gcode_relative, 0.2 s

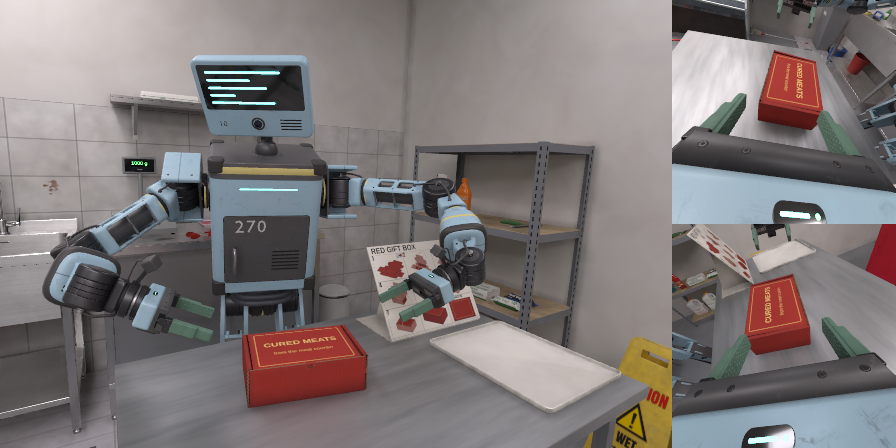R 538 -163 165, -1 92 -40, 100 1 0, 100. L 532 238 166, 1 -92 -39, -100 -2 1, 100. Base. Camera 1286 -121 480, -95 27 -16, 27 96 3

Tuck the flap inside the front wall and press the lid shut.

T1 G91 G1 X-2.8 Y-11.3 Z4.3 A-0.7 B-0.2 C0.4 S100.3
T2 G91 G1 X-3.2 Y11.2 Z4.8 A1.0 B0.2 C-0.2 S99.7
